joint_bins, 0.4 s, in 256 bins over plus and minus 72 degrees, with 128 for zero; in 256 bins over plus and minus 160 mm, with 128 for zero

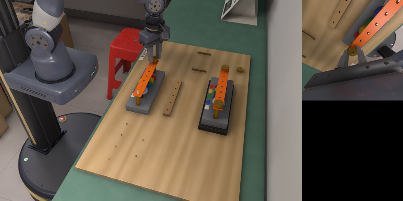R joints -21 27 95 0 58 48, 439 147 913, 0 0 -100, -45 -89 0, 27. Torso joints 447. Base. Camera 773 -647 1521, -29 66 -70, 92 40 0

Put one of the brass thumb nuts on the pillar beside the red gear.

128 128 128 129 128 212 0 128 128 128 128
